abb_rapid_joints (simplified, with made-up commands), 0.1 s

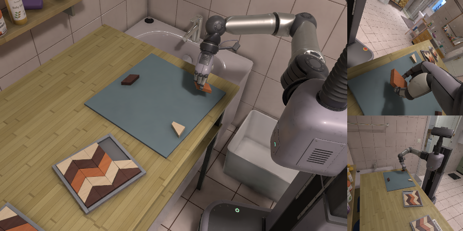R joints 101 101 76 120 -61 -71 -65, 336 -274 861, -1 -1 -100, 19 98 -1, 14, tips 13 19 104, 13 56 106, 5 36 57, -8 33 51. Torso joints 688. Base. Camera 350 564 1618, 6 -66 -75, -98 -18 8
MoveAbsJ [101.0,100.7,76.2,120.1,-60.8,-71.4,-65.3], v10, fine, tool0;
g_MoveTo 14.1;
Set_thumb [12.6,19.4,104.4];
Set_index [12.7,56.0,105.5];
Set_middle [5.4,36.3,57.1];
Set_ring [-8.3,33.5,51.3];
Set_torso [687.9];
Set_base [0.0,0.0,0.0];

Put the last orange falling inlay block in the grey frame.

MoveAbsJ [100.6,97.4,77.6,127.4,-72.6,-60.9,-36.8], v300, fine, tool0;
g_MoveTo 0.6;
Set_thumb [13.8,31.6,101.6];
Set_index [14.3,43.9,102.4];
Set_middle [5.4,36.3,54.9];
Set_ring [-8.3,33.5,51.0];
